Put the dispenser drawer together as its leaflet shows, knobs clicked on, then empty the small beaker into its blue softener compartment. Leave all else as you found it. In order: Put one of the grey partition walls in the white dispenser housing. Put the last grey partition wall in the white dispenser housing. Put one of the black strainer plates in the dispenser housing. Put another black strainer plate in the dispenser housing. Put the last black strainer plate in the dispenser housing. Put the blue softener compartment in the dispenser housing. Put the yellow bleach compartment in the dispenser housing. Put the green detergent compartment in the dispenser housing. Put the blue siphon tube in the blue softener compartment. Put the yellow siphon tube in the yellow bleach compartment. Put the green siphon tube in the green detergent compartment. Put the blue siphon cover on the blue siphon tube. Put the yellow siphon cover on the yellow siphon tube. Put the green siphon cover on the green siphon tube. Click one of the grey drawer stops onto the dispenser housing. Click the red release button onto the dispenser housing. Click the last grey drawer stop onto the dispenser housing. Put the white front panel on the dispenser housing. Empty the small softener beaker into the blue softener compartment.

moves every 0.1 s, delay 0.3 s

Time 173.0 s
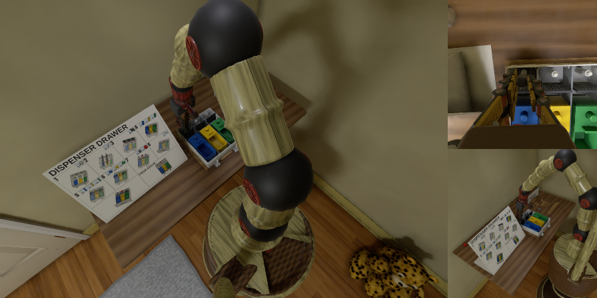C561 R458688391485598510574505567018e506546321

R501501500
R500500501
R499500501
R499500501
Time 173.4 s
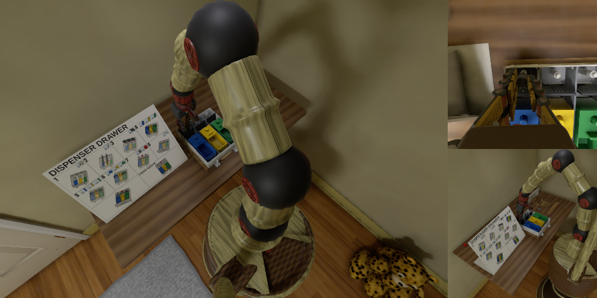C561 R459692391485598510573505568018e505547323

R499500501
R499500501
R499499501500500500500
R499499501497500498500
